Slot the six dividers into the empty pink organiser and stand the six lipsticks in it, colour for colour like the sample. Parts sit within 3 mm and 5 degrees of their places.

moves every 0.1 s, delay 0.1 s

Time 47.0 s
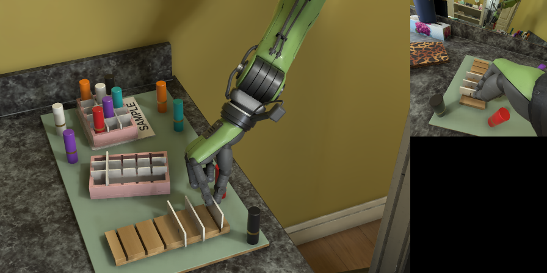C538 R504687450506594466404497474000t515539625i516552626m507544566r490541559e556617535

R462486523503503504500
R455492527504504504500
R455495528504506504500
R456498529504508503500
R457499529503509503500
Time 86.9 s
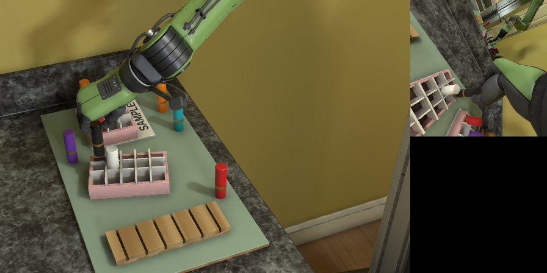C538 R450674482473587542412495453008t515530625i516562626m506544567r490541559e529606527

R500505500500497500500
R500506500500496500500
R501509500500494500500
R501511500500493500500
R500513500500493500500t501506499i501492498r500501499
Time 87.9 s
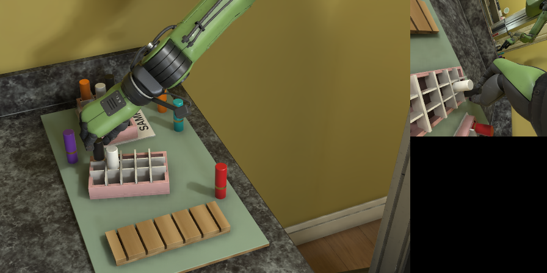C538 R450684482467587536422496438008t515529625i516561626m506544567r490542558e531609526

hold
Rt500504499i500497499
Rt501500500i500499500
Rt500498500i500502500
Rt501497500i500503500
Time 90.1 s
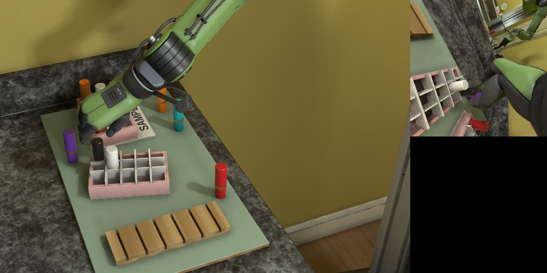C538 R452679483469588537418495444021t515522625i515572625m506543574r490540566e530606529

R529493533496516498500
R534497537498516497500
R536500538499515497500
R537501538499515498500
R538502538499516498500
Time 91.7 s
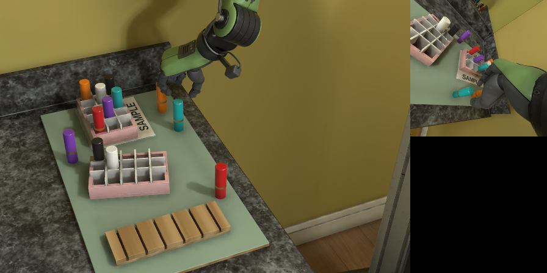C538 R489678519497594534400496504021t515522625i515572625m506543574r490540566e530579550

R496514499500505500500
R496518498500506499500i500496500
R498514499500505499500t500504500i500495500
R499508500500503500500
Rt500503500i500495500
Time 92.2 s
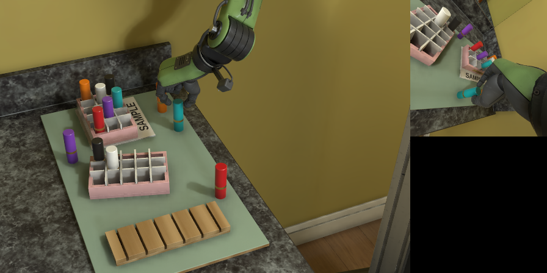C538 R487685519501594534401496512012t515528624i515567625m506543574r490540566e538591549

Rt500503500i500495500
R500500500500500500500t500499500i500497500
Rt500503499i500496499
Rt501506498i501495498m500500497r500500497
Rt501508498i501495498
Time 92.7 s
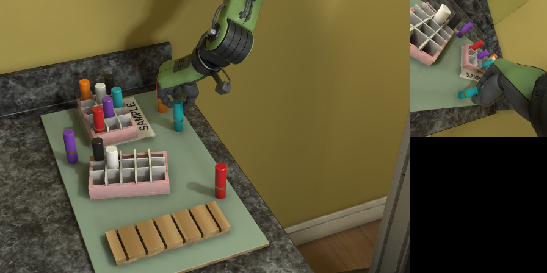C538 R487686519501594534401496513009t515529624i515563626m506544574r490540566e538592548

Ri501495499m500500497r500500497
R501498500m500500497r500500497
R501496500500499500500t500506499m500500497
R500493500500497500500i500494498m500500497r500501497
R500489499500495500500
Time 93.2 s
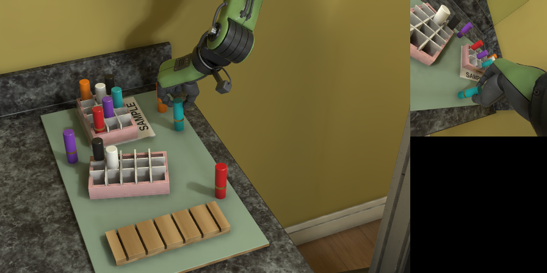C538 R487685519501594534401496513008t515531624i516564626m506544569r490540561e538591549

R499484498502496501500
R497477496504498504500
R491476488505501506500
R481480476503504507500
R474486467500506506500
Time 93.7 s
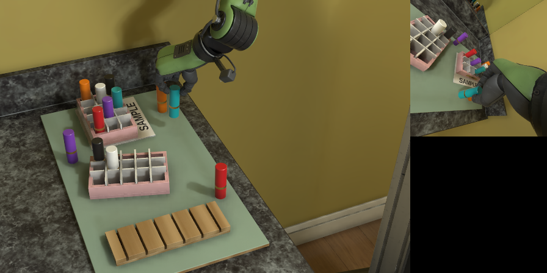C538 R485675516494592539401491508008t515531624i515563625m506544567r490541559e531583548

R472491463498507504500
R473495461497507501500
R474497459497507499500
R477498461497506497500
R481499465498504496500
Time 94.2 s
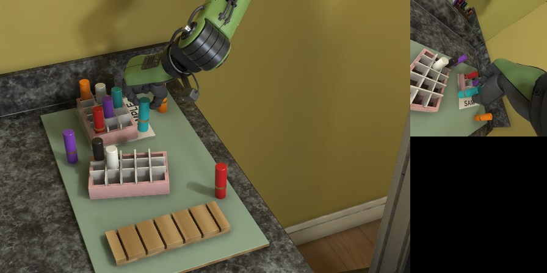C538 R471671496495593537403486521008t515531624i515563625m506544567r490541559e532603534

R486501473499502495500
R491505483499501495500
R496505491500501497500
R499502497500500499500
hold
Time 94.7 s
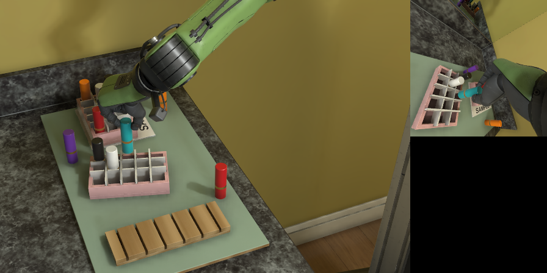C538 R464673483505593535404496526008t515531624i515563625m506544567r490541559e530613518

hold
R499501501499506500500
R499503501499510499500
R500504500
R500504500
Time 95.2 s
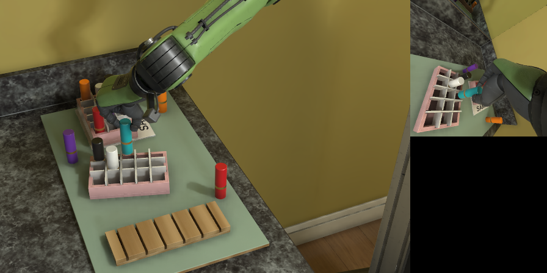C538 R464674483508594534406496533008t515531624i515563625m506544567r490541559e530614516

R500504501500498500500
R500506501499496500500
R500509501499495500500
R500512500499493499500
R500513500499492499500
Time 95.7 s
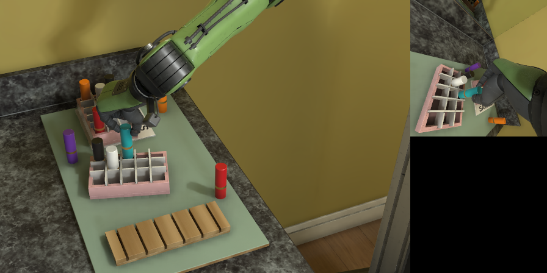C538 R464677484508594533404497529008t515531624i515563625m506544567r490541559e531614516

R500513501499491499500
R500512501499492499500
R501509500499494499500
R501505500499496500500
hold
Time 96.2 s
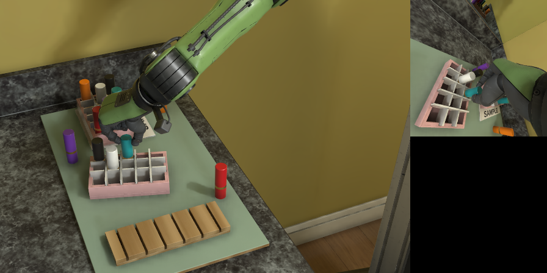C538 R464684484505594533401500515008t515531624i515563625m506544567r490541559e533615518

R500500500
hold
Rt501505499i501496499m500500499
Rt500502500i500499500
Rt500499500i500501500m500500501
Rt500498500i500502500m500500501
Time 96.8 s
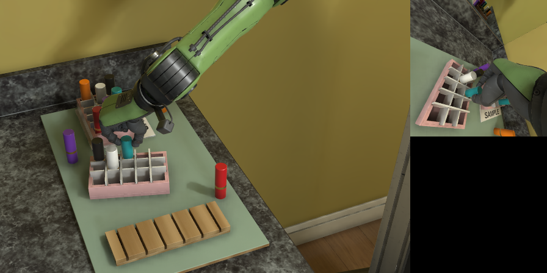C538 R464684484504595532401499514008t515530625i515564625m506544567r490541559e533615519

Rt500496500i500503500
Rt500496500i500504500
Rt500494500i499505500m500500502r500499503
Ri500504500m500499503r500499505
Ri500503500m500500505r500499505
Rm500499503r500500504
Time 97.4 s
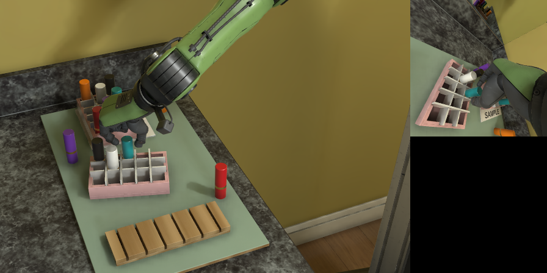C538 R464684484504595532401499514018t514523624i515570625m507543569r490540562e533615519

Rm500500502
Rm500500502
hold
R500497499501501500500
R500494499501502500500
R500490500501503501500
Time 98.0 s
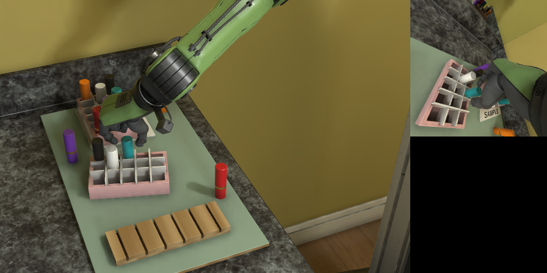C538 R464683484504594533401500515020t514522624i515571625m507543574r490540566e533615518

R501487500501503502500
R505487497500496502500
R510489495499488503500
R515492492498484502500
R519496490497482501500
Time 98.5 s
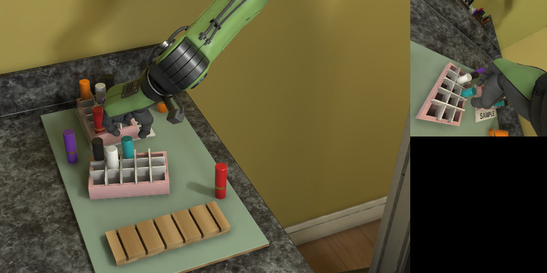C538 R466677482498595532400496506020t514522624i515571625m507543574r490540566e533612523

R523499489496482500500
R526500488496483499500
R529501488495483498500
R531501488495483497500
R533501488494483497500
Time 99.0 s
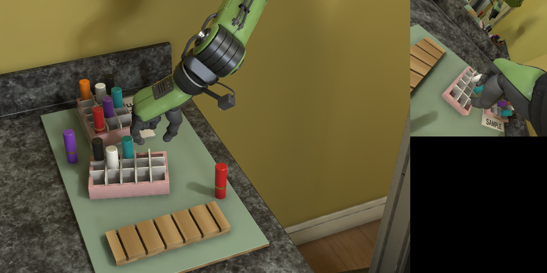C538 R479676476490597523404496473020t515522624i515571625m507543574r490540566e537606535

R535501488494484496500
R538501488493484495500
R540501489492485495500
R539502491492486494500
R536503492492488494500
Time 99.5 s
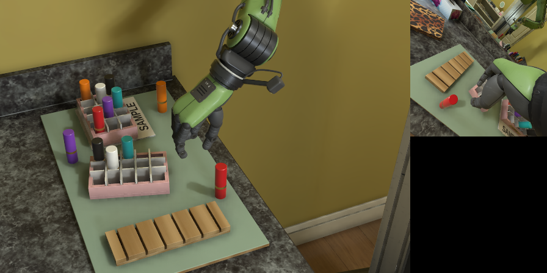C538 R499676469493599507416498446020t515522624i515571625m507543574r490540566e541600544

R528504495494491496500
R519505498496494497500
R510504500497497498500
hold
R500500501
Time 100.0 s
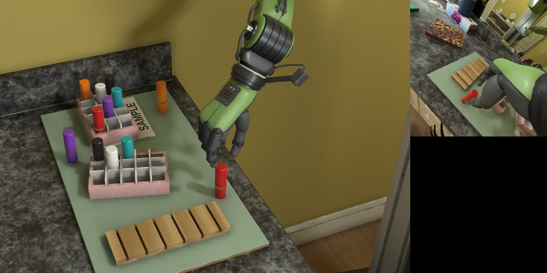C538 R510678466498600498424497436020t515522624i515571625m507543574r490540566e546599548

hold
R500501500t501505500i500496500
R497509499500502501500i500495500
R495517499500503501500t501505500
R497517499t500505500i500495500
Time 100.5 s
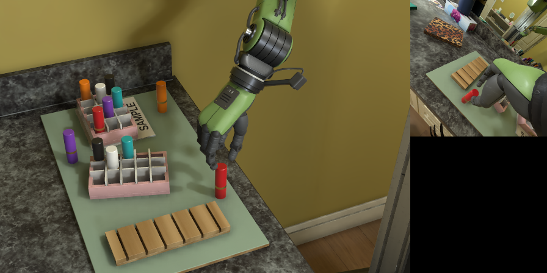C538 R509681466498600498422497437014t515527624i515568625m507543574r490540566e547600548

R499512499500501500500t500504500i500495500
R499506499500501500500t500504500i500495500
Rt500499500i500497500
R500500500t500504499i500496499m500500499
Rt500506498i500495498m500500497r500500497
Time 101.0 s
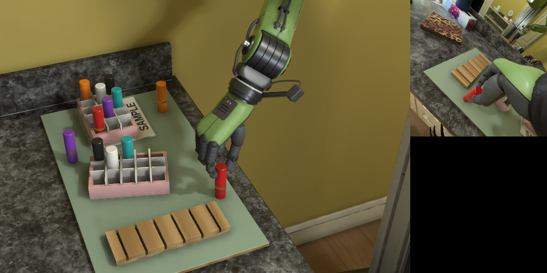C538 R509685466498600498421497438009t515529625i515563626m507543574r490540566e552606545

Rt500508498i501494498
Rm500500497r500500497
Rm500500497r500500497
R500499500m500500497
R500497500m500500497r500501497
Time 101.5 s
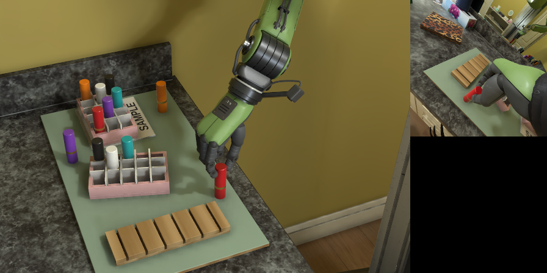C538 R509686466498600498421497438008t515530624i515563625m507543570r490541561e552606545

R500495500
R500491500
R500488500m500501499
R496482500501504500500
R491478500502509500500
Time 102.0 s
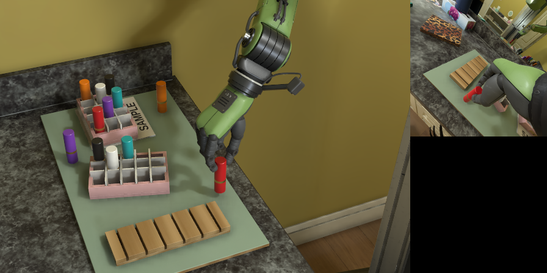C538 R508681466498600498421497439008t515530624i515563625m507544567r490541559e549602546

R486482501502513500500
R481489502502516501500
R478494502501518501500
R478496503501518501500
R479497503500518501500
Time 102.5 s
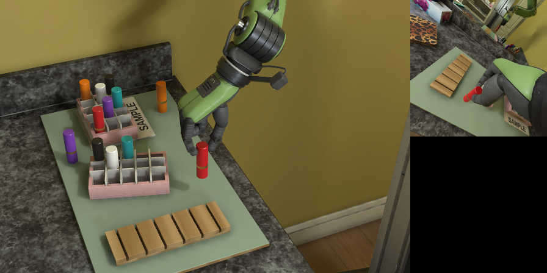C538 R499674467497600502407498463008t515530624i515563625m507544567r490541559e541600544

R479498503500518501500
R480498503500518501500
R480498503500517501500
R481498503500517501500
R482498504500518501500
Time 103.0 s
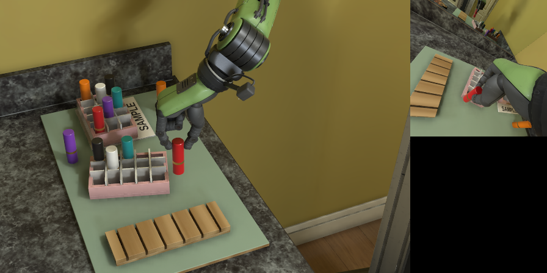C538 R487673469496600503400496500008t515530624i515563625m507544567r490541559e540607536

R484498504499518501500
R486499504499518501500
R488499504499518501500
R490499503499516500500
R495499502500510500500
